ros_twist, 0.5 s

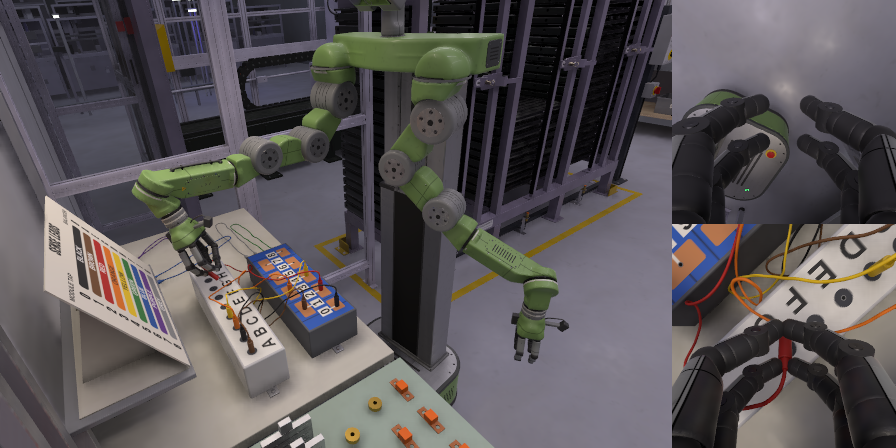R 618 -116 987, -25 30 -92, 76 65 0, 0, tips 19 -6 146, 18 5 146, -18 9 146, -18 -8 146. L 4 490 669, 0 1 -100, 89 47 0, 24, tips 18 20 146, 18 -20 147, -18 -20 147, -18 20 147. Base. Camera 917 777 1586, -56 -67 -49, -75 66 -6

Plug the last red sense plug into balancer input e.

right_twist: {linear: {x: 0.000, y: 0.081, z: 0.026}, angular: {x: -0.40, y: -0.58, z: 0.86}}
right_gripper: {position: 0.000}
right_thumb: {thumb_x: 0.000, thumb_y: 0.000, thumb_z: 0.000}
right_index: {index_x: 0.000, index_y: 0.000, index_z: 0.000}
right_middle: {middle_x: 0.000, middle_y: 0.000, middle_z: 0.000}
right_ring: {ring_x: 0.000, ring_y: 0.000, ring_z: 0.000}
left_twist: {linear: {x: 0.000, y: 0.001, z: 0.000}, angular: {x: 0.00, y: 0.00, z: 0.00}}
left_gripper: {position: 0.023}
left_thumb: {thumb_x: 0.000, thumb_y: 0.000, thumb_z: 0.000}
left_index: {index_x: 0.000, index_y: 0.000, index_z: 0.000}
left_middle: {middle_x: 0.000, middle_y: 0.000, middle_z: 0.000}
left_ring: {ring_x: 0.000, ring_y: 0.000, ring_z: 0.000}
cmd_vel: {linear: {x: 0.000, y: 0.000}, angular: {z: 0.000}}
